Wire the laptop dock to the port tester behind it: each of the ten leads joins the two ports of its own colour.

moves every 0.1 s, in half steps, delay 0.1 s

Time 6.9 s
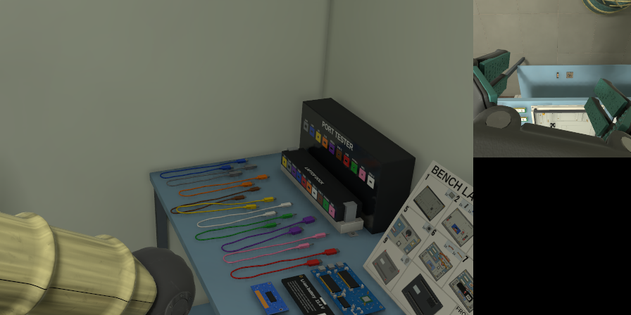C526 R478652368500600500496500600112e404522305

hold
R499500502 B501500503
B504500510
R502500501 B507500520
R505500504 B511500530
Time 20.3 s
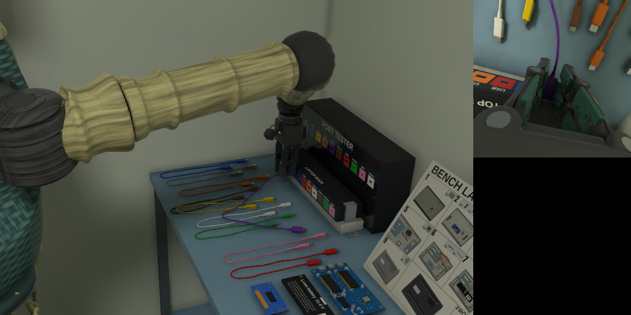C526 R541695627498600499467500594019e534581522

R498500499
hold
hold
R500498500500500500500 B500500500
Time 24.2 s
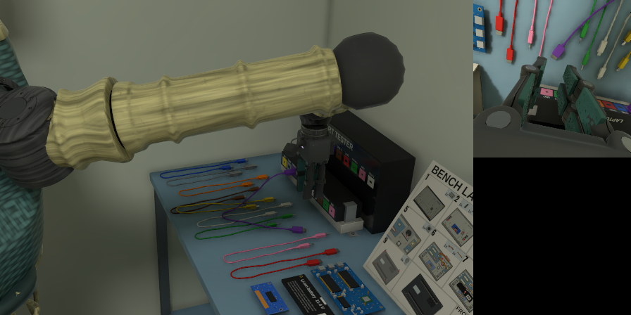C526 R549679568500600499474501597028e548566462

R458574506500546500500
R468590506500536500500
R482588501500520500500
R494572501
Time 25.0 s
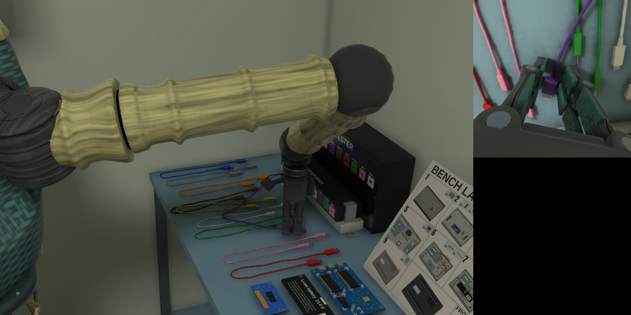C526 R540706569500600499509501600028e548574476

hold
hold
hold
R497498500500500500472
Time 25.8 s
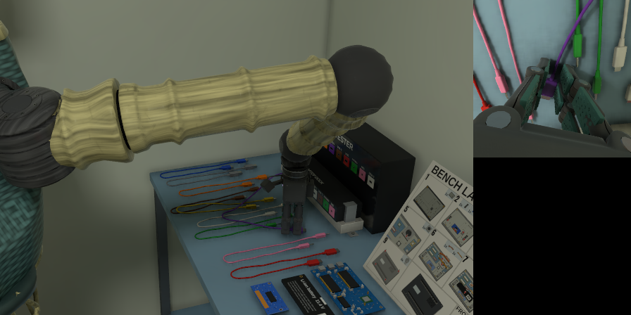C526 R540706569500600499509501600019e548575476

R500490500
R500476500
R499448502
R499418502
R501396508500498500500
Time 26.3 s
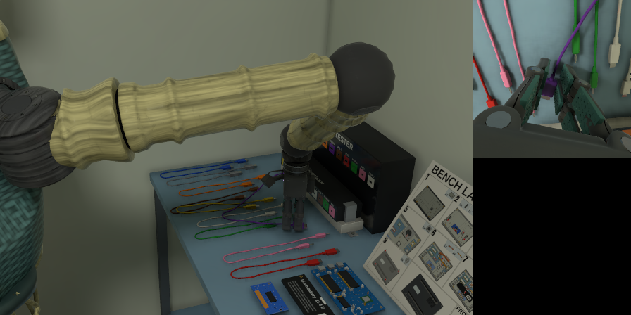C526 R540701569500600499509501600019e548572473

R507384520498494499500
R515392547497488500500
R523414578497480500500
R532442600500476500500
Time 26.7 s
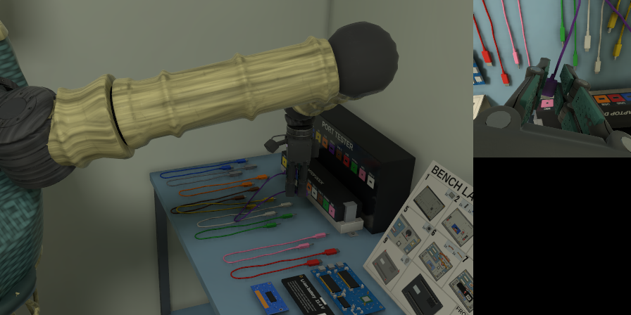C526 R542678574500600499504501600019e547562470

R537468614501472498500
R537484616501470498500
R538490618501470498500
R540500609503474500500
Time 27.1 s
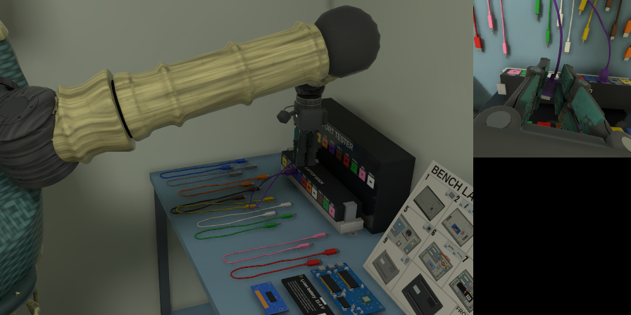C526 R550669597499600498484502599019e543562489

R544512594503478500500
R541522564501486498500
R533524533502494497500
R519518512502498497500
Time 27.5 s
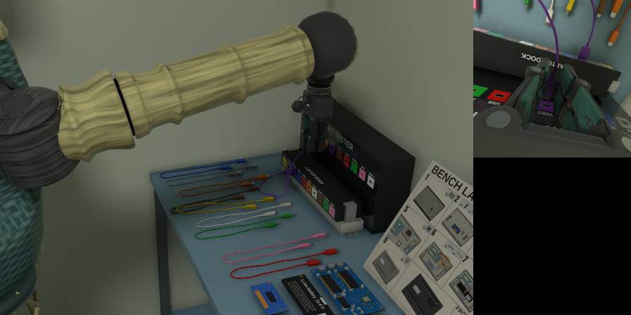C526 R559671617499600498468501595019e539569508

hold
hold
hold
hold
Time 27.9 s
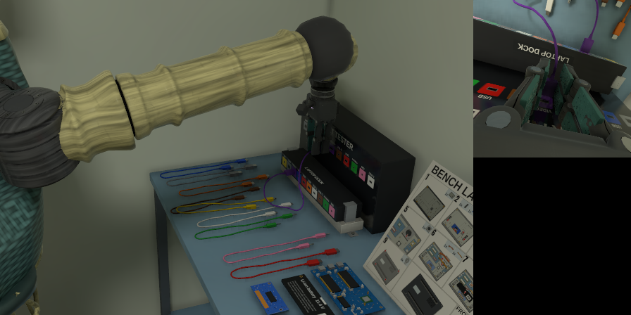C526 R562673618500600499467501595019e539571509

R501500498
R500502497
hold
R498500499
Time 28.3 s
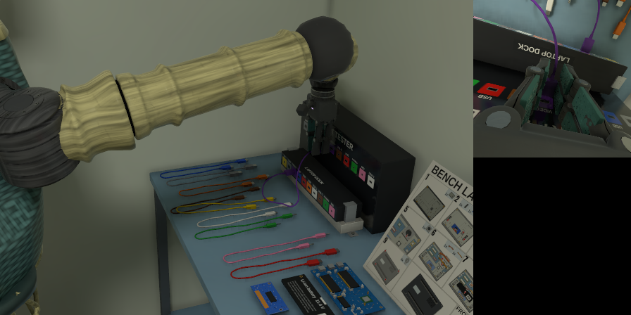C526 R562673618500600499467501595019e539571509

hold
hold
hold
hold
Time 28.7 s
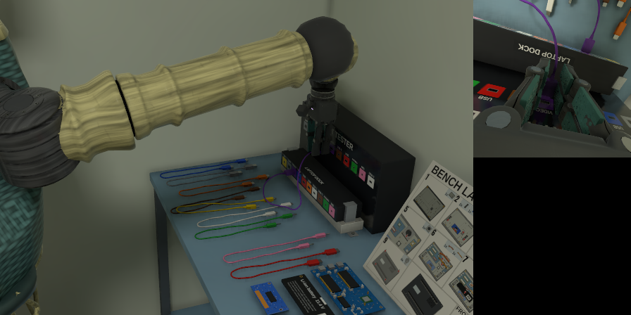C526 R562673618500600499468501595019e539571509

hold
hold
R503498502
R509498504
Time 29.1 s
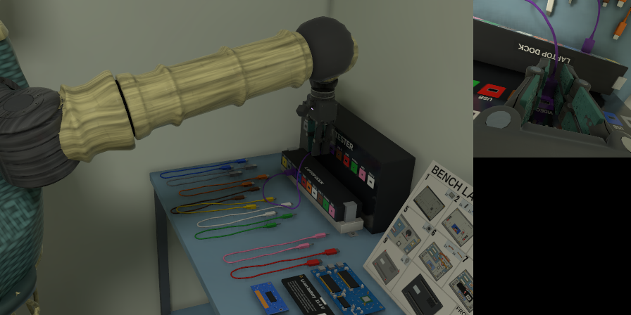C526 R562673618500600499468501595019e539571509

R515498507
R517500508
R520500507
R522500507
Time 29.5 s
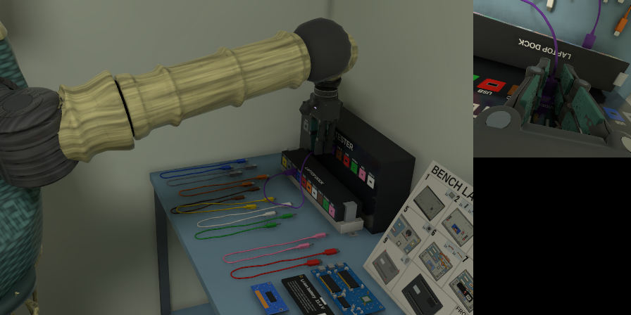C526 R564673619499600499467501595019e538572511

R522502507
R521502506
R510502503
R506502502
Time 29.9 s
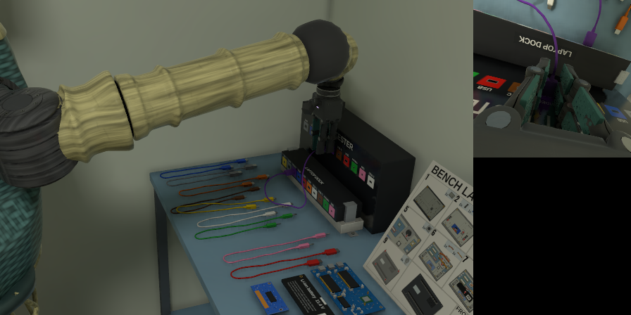C526 R565673619498600499467501595019e538573512

R503502500
R501500498
R501500498
hold
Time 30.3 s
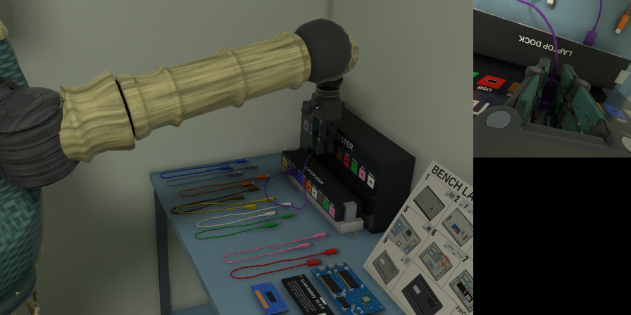C526 R565673619500600500467500594019e538572511

hold
R500500500500500500500
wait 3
R500500500500500500510
hold
hold
R497498500
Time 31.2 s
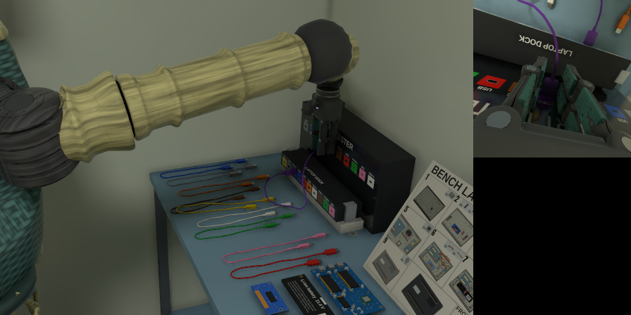C526 R565673619499600500467500594029e538573510

R497492500
R498480499
R498468496
R499458489
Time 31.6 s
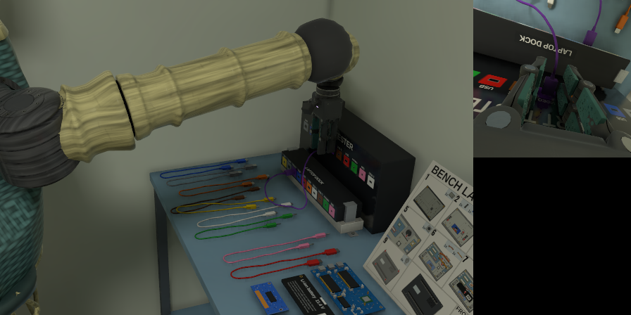C526 R565671619500600500467500594029e538572510

R498460473
R499478446
R499498419
R500510394
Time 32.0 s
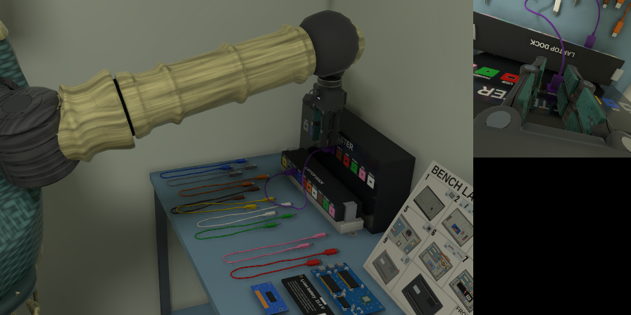C526 R565664613500600500467500594029e540567502

R499514383
R498514378
R498514378
R498514378
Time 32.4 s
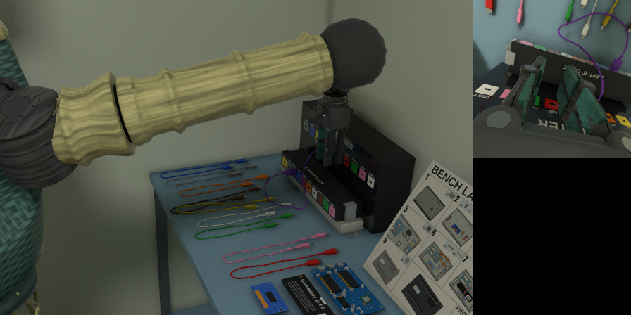C526 R565667589500600500467500594029e546565479

R498518385
R499528399
R500534424
R499534459
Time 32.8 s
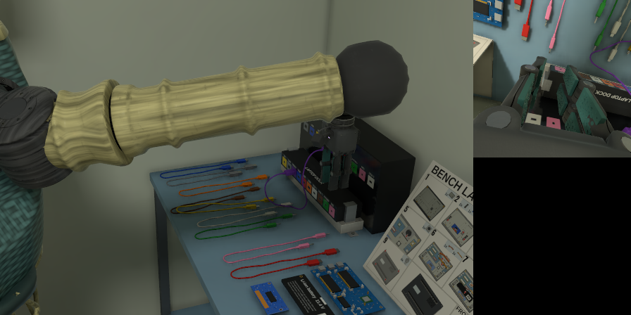C526 R564672564500600500467499594029e548568455

R500526487497500500500
R498512499
hold
hold
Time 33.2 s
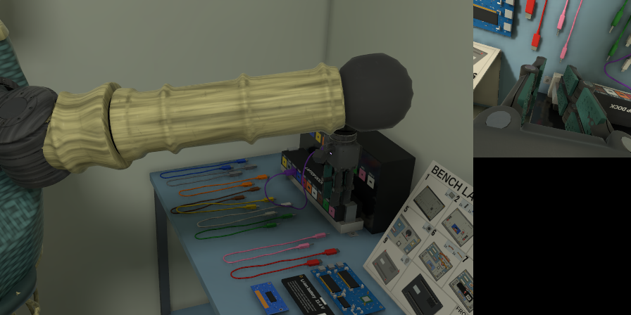C526 R565677559499600499467501594029e549570451

hold
hold
R498500503
R498498503
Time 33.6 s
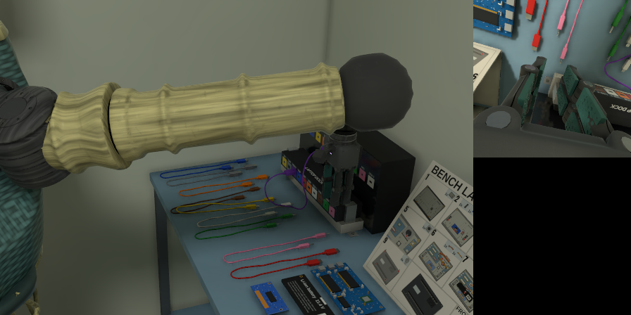C526 R565677558499600499467501594029e549570451

hold
hold
hold
R493508502500500500491
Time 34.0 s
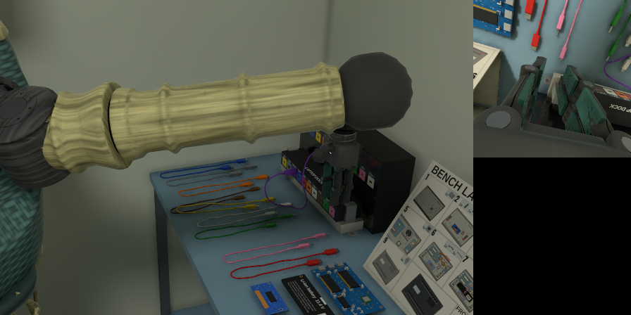C526 R564677559499600499467501594029e549570451

R485522503
R472544507
R463562509500502500500
R460578510
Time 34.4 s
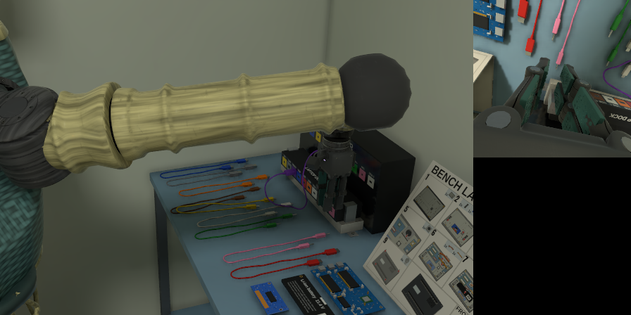C526 R560684560499600499467501595020e549571454

R463588509
R476578505
R490560503
R497540500
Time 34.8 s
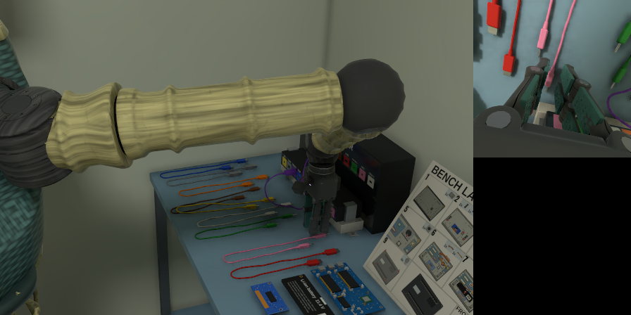C526 R554701561499600499468501595020e550576462

R497526500
R500512500
hold
hold
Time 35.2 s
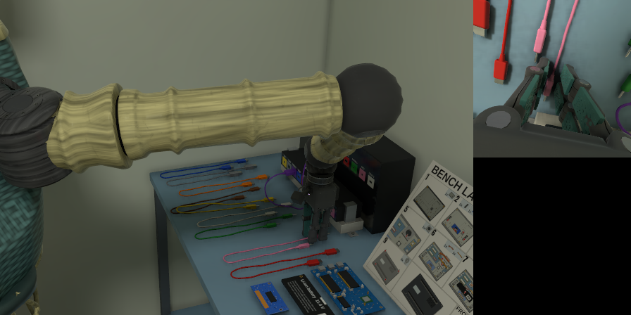C526 R554707561499600499468501595020e550579465

hold
hold
R497500500500500500480
hold
hold
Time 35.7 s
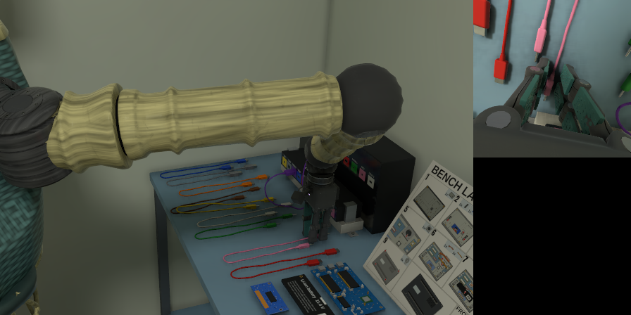C526 R554707561499600499468501595019e550579465

R500498500
R500496500
R499488502
R498478503
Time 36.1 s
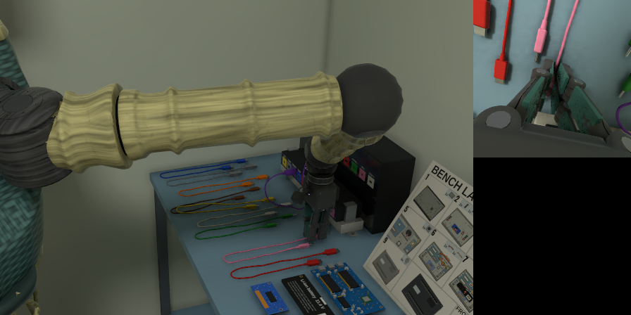C526 R554707561499600499468501595009e550579465

R494460511
R490450523
R490454536
R493470542500498500500
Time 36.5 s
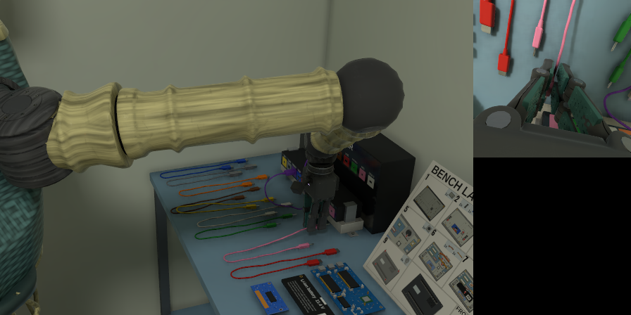C526 R554699564499600499468500595009e550575464

R503488535
R511502519
R509504504500500500500
hold
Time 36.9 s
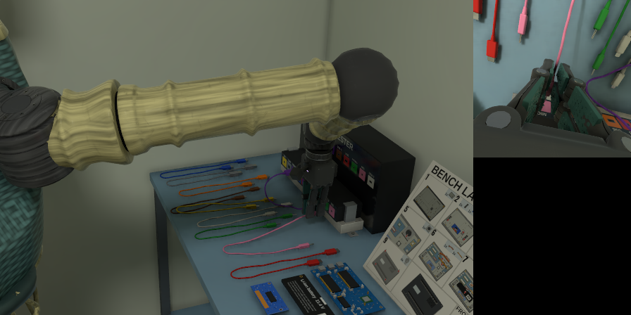C526 R554696571499600499467501594009e549574470

R499498502
hold
hold
R504498501
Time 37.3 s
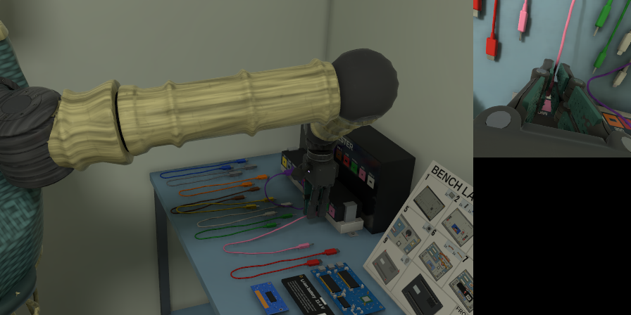C526 R555696571499600499467501594009e549574470

R509498504
R517500508
R518500509
R523498510
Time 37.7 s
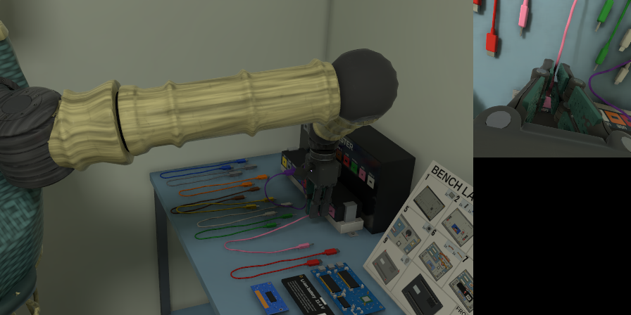C526 R557696571499600499467501594009e549575471

R523498510
R521498509
hold
R509500504
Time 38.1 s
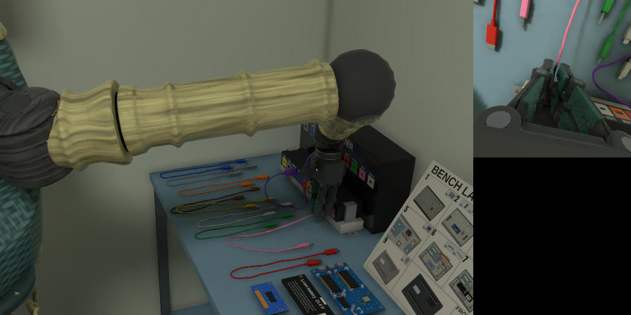C526 R559696572497600498467501594009e549575472

R503498502
R502498501
R499498502
R499498502
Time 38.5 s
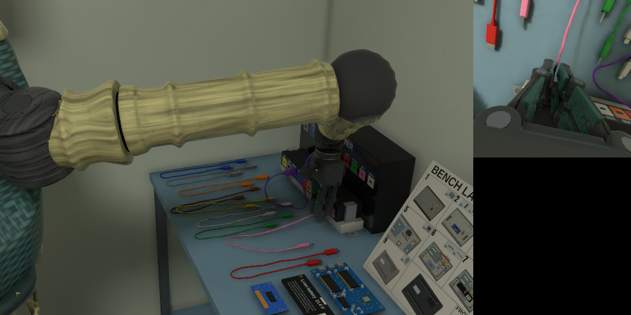C526 R559696572499600499467501594009e549575472

hold
hold
R499498502500500500510
R499498502500500500505
hold
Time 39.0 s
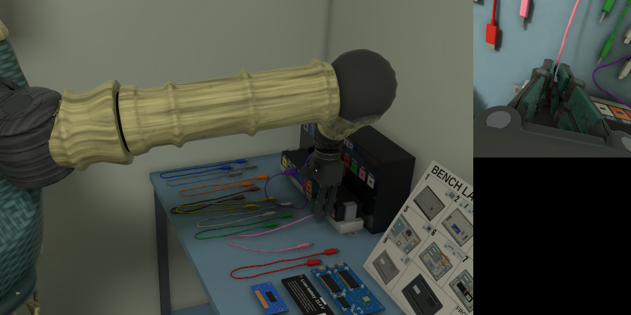C526 R559696572499600499467501594010e549575472

hold
R498492499
R498480499
R498464496
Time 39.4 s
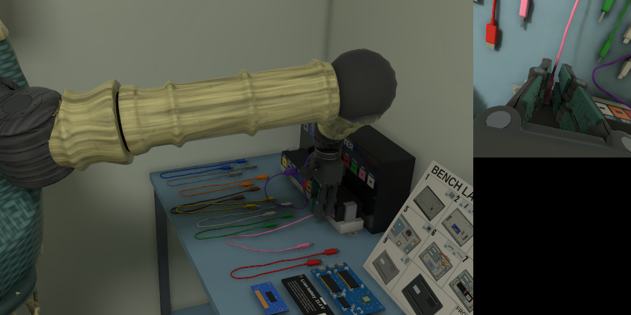C526 R559695573499600499467501594014e549575472

R496448489
R491444466
R487452437
R484462419
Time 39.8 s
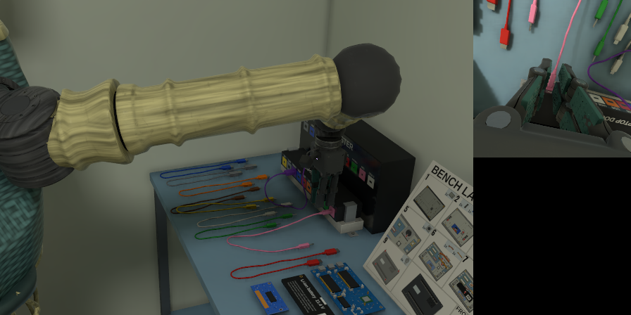C526 R559686569499600499467500595014e549571465

R483466417
R485472431498500499500
R488482456
R493490477
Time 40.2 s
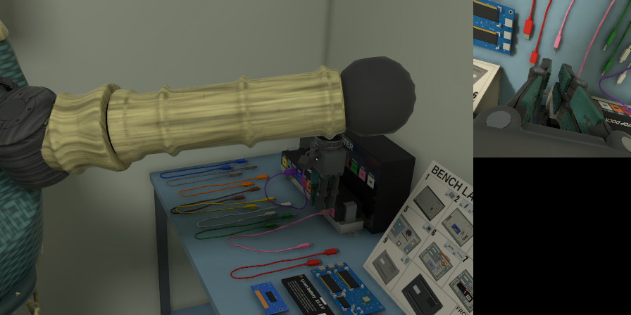C526 R555678553500600500467500594014e548570445

hold
R498500499
hold
hold
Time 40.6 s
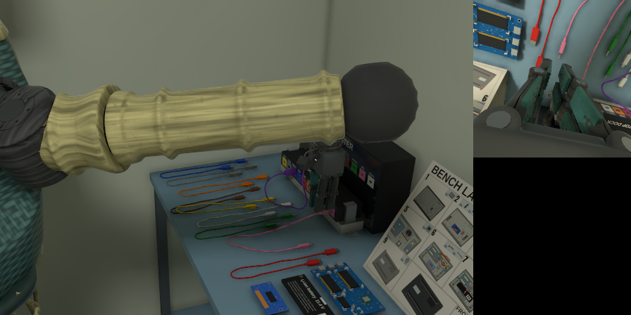C526 R555677550500600499467501594014e548570441

hold
R490506500500500500506
R480518500
R464538500
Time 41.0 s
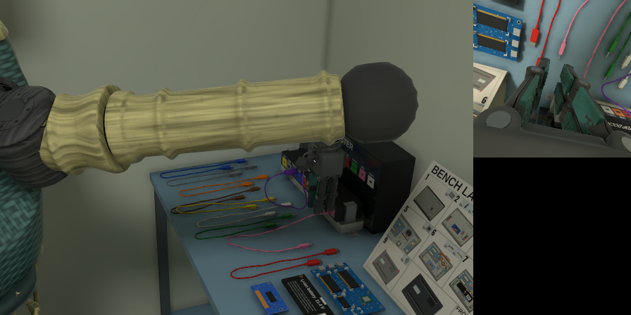C526 R553678549499600499467501594020e548570441

R450558502500502500500e505518519
R450578502
R462590501
R477582500
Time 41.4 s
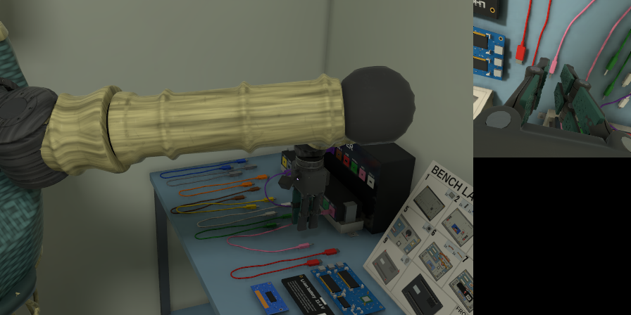C526 R544692550500600499468501595020e549573446

R492566501
R497544500
R498526499
R498512499
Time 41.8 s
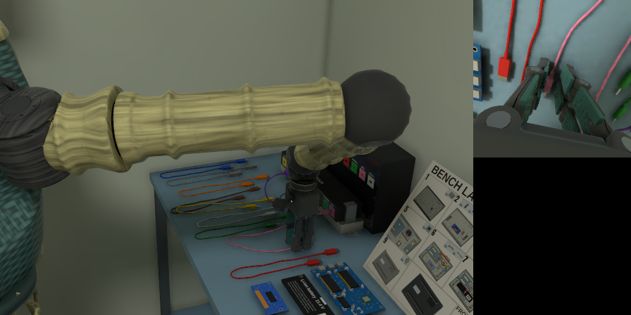C526 R542706550500600498468501595020e550577453

hold
hold
hold
R499498502500500500480
hold
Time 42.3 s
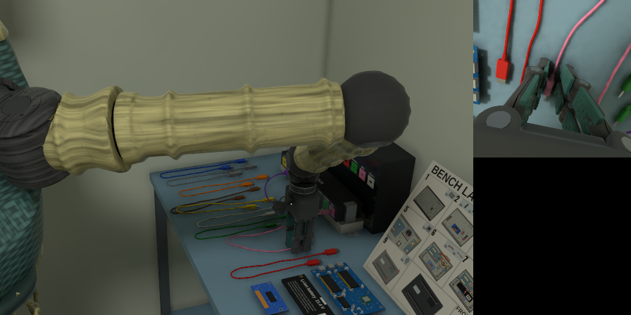C526 R542707550500600499468501595020e550578454

hold
hold
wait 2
R498492499
R498476499
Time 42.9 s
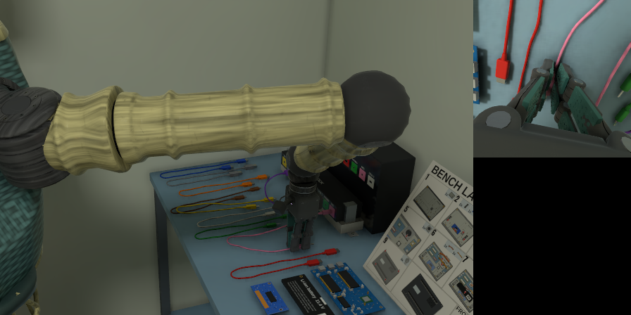C526 R542707550500600499468501595009e550578454

R500450500
R500420500
R504396505
R512382514e493470467
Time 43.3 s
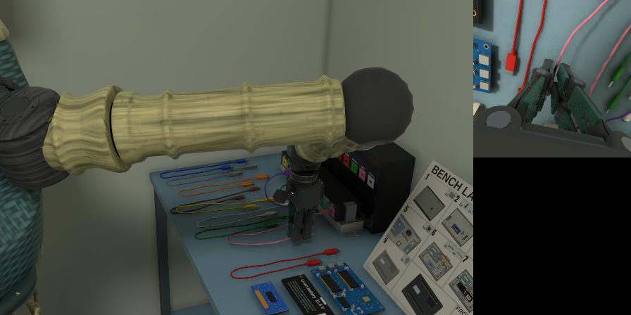C526 R543696550500600499468501595009e549574449

R532386534
R555408557
R573436579
R583464589
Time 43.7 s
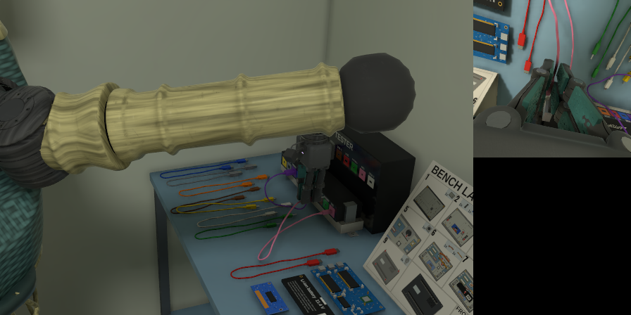C526 R549673557499600499468500595009e548567448

R584488587501498498500
R580508576
R566518555
R544522531
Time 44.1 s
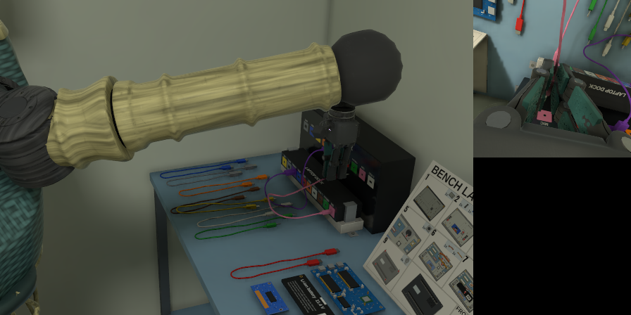C526 R567669574498600499467501594009e548566466

R521518511
R507508500
hold
hold
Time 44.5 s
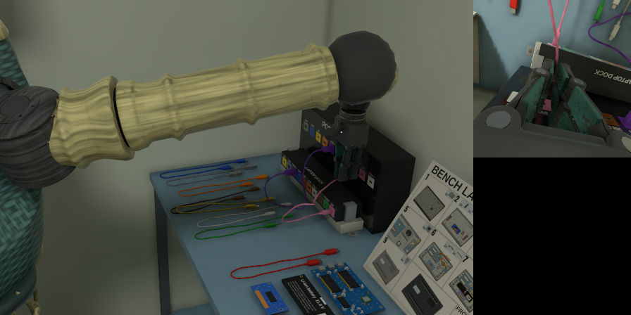C526 R574673579499600499467500594009e548568472

hold
hold
hold
hold
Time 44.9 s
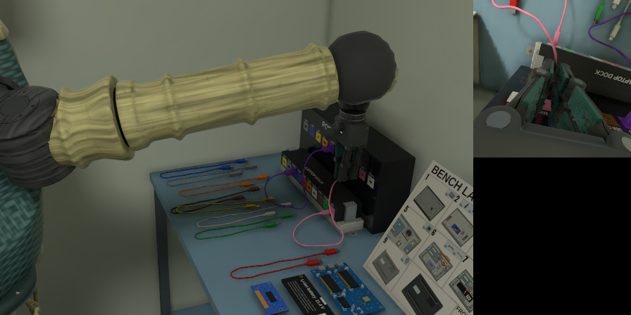C526 R574673579499600499467500594009e548568472

hold
hold
hold
hold
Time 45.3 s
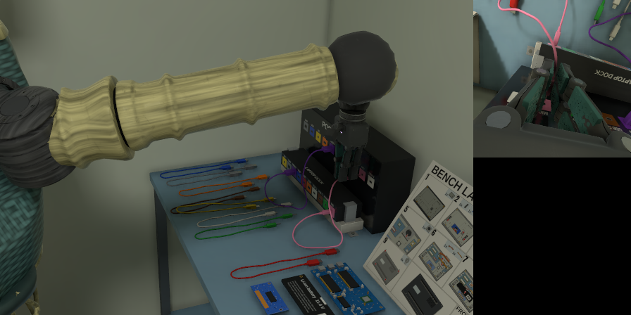C526 R574673579499600499467500594009e548568472

hold
hold
R503500502
R511500506
R517500508
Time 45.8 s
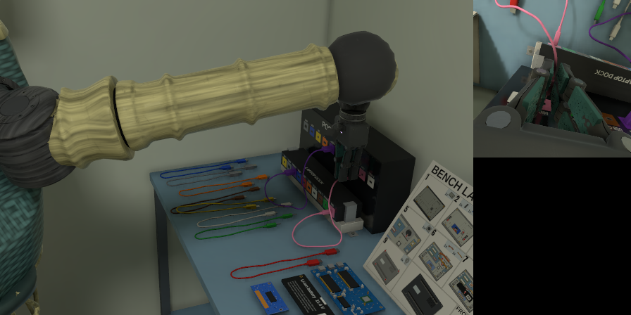C526 R574673579499600499467500594009e548568472

R520500507
R526500509
R526502509
R522502507
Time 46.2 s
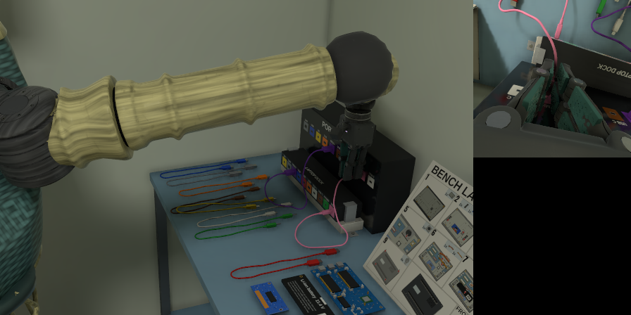C526 R578673580499600499467500594009e548569475

R520502507
R510502503
R504502501
R501502498
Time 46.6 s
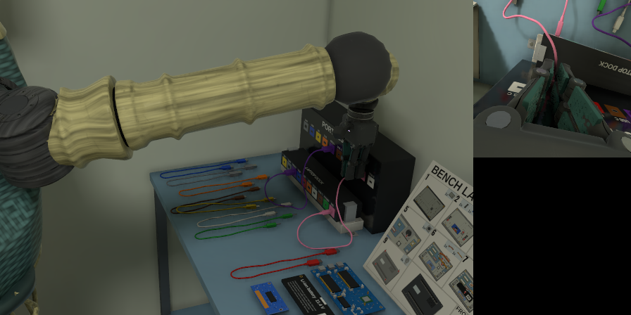C526 R579673581498600499467500594009e548569476

R498502499
hold
hold
R498500499500500500510
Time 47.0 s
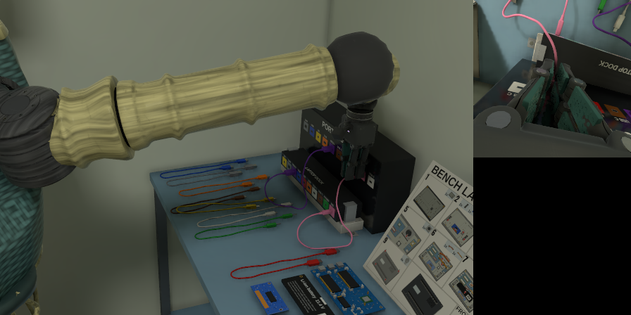C526 R579673580499600500467500594009e548569475

hold
hold
hold
R499492502
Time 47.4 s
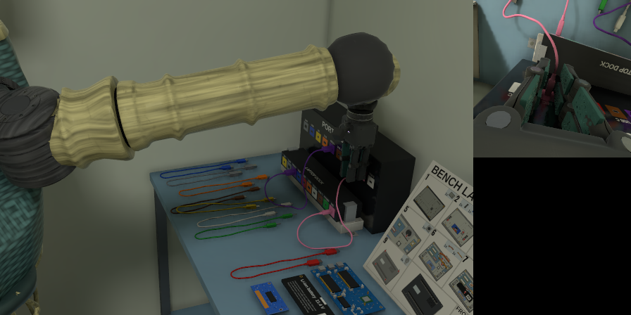C526 R579673580499600500467500594019e548569474

R499482502
R496468502
R492454501
R475458503
